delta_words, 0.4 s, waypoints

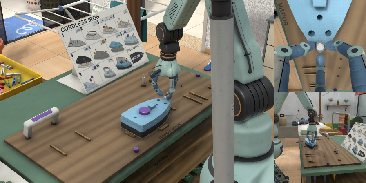R 112 814 1385, 0 100 1, -29 -1 96, 25, tips 0 -20 146, 18 10 146, -18 10 147. Base. Camera 912, 0 50 86, 100 0 0

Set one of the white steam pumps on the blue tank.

R left 13 up 28 away 63 ccw 1 close 5t500502499i496498499m504497498
